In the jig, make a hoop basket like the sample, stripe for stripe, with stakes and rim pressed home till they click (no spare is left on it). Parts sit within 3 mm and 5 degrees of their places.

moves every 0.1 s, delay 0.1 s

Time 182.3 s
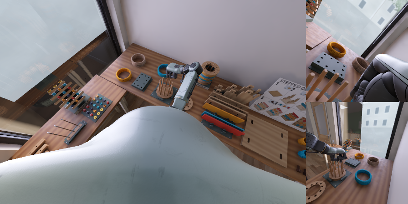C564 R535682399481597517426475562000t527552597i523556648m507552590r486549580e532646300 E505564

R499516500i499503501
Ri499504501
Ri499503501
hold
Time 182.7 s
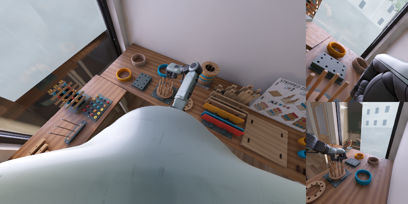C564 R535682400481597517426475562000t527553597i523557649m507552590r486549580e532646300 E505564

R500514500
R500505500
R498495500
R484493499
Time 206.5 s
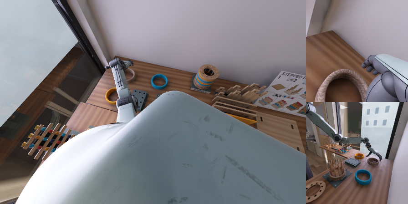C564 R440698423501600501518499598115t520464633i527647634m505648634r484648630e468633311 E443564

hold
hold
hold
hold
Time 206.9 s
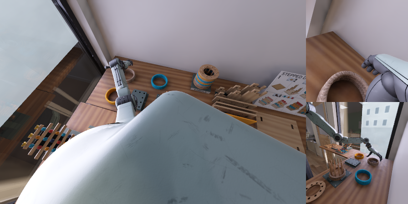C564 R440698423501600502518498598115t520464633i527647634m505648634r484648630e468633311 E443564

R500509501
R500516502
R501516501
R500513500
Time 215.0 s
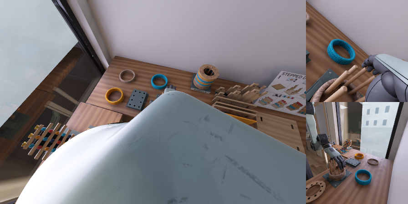C564 R529684344506600504524495597115t519463633i527647634m505648634r484648630e492664240 E443564

R500498500
R500494500
R500488500
R500479500
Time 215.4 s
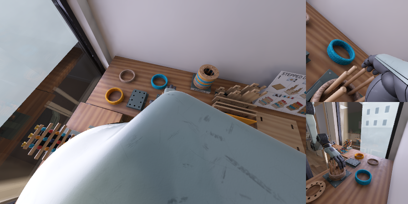C564 R529682344506600504524494597115t520464633i527647634m505648634r484648630e493664241 E443564

R500473500
R500475500
R499480505
R496487521499500501500
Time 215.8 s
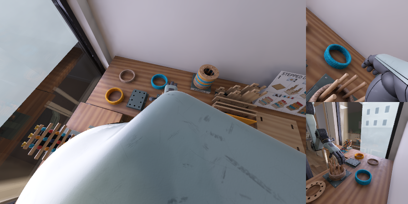C564 R529671345506600504524494597115t520464633i527647634m505648634r484648630e495664247 E443564

R493494539
R491498550499499501500
R490500554
R490502554500499502500
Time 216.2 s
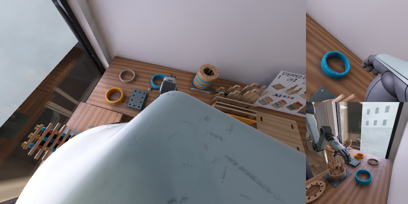C564 R526669362505600503524496597115t520464633i527647634m505648634r484648630e500661265 E443564

R490505552
R491516548501499501500
R492529544501499501500
R493537539
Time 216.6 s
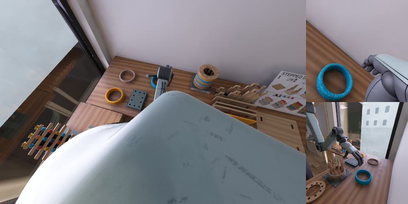C564 R522674385502600501522498597115t520464633i527647634m505648634r484648630e501657280 E443564

R494540536501500501500
R494541534
R494539531
R496530523501499500500
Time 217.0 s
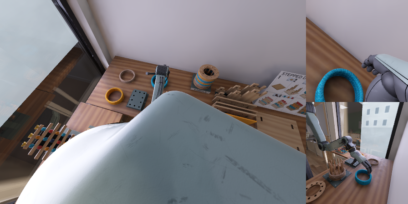C564 R518691401501600500522499598115t520464633i527647634m505648634r484648630e501653288 E443564

R498519514
R499508506
hold
hold
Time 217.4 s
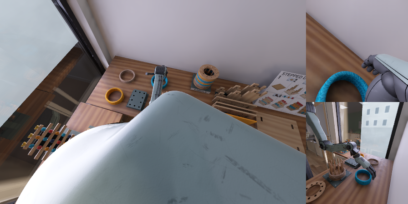C564 R518698406501600501521499598115t520464633i527647634m505648634r484648630e501652291 E443564

hold
R500510499
R499518498501500501500
R499518498
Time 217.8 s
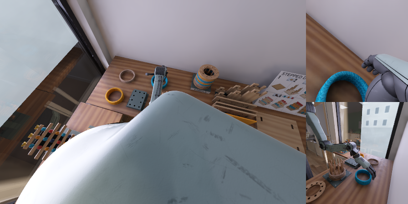C564 R517701406501600501521499598115t520464633i527647634m505648634r484648630e501652289 E443564

R500512500
R500506500
hold
hold
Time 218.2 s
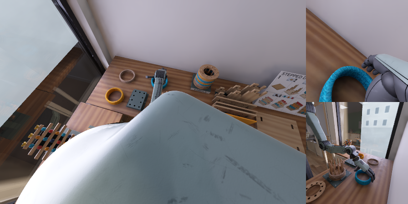C564 R517705406500600502521498598115t520464633i527647634m505648634r484648630e501653289 E443564

R500500500t500501501i500498501m500499501r500498502
Rt500505503i500495504m500495504r500495505
Rt500509505i500492507m500492507r500491507
Rt500512507i500490508m500490508r500489508
Rt500501502i500488508m500489508r500489507
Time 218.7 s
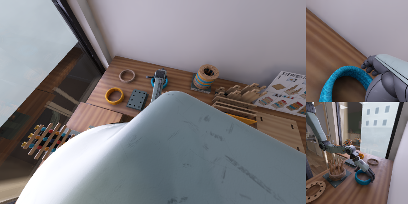C564 R517706406500600502521498598115t520468636i527642639m505642639r484642636e501652289 E443564

Rt500495497i500497501m500500499r500495503
Rt500496497m500501498
R500502499499500500500t500500499
Rt500503502i500498501m500499501r500499501
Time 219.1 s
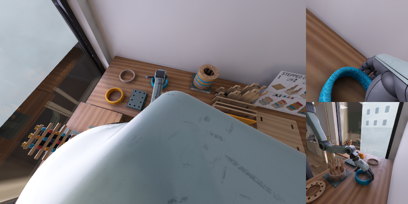C564 R517706406500600502521498598115t520465635i527638641m505640640r484635640e501653289 E443564

hold
hold
hold
R500499500
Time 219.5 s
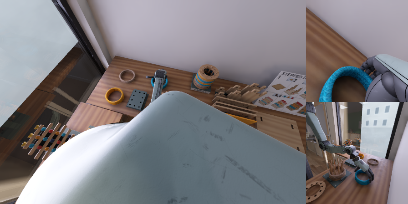C564 R517706406500600502521498598115t520467637i527638641m505639642r484634641e501652289 E443564

R500496500t500501500i500497501r500499501
R500492500m500499500
R500485500
R500478498
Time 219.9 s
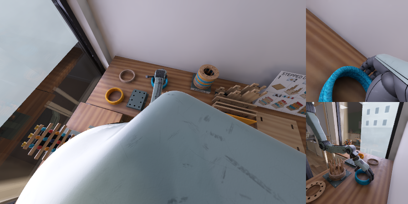C564 R517703406500600502521498598115t520468637i527637641m505638642r484633642e501652289 E443564

R502473489
R504469479500501499500
R505466472
R506463469499500499500
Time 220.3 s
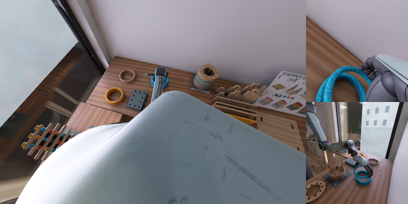C564 R518690399501600503522497597115t520468637i527637641m505638642r484633642e501655284 E443564

R506463468499500499500
R506463469499500499500
R506466467499500499500
R507472464499501499500
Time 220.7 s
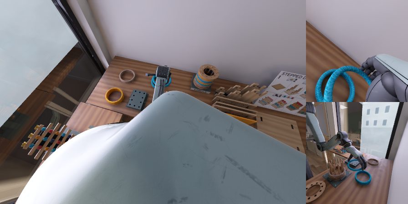C564 R521674385503600503522496597115t520468637i527637641m505638642r484633642e501658278 E443564

R508484458499501498500
R509494453
R509498451499501499500
R509499451499501498500
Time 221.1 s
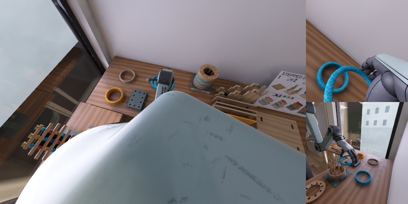C564 R525667366505600504523495597115t520468637i527637641m505638642r484633642e500662264 E443564

R509500453
R508501457498500499500i500498501
R506504470499501499500
R503507483499501499500
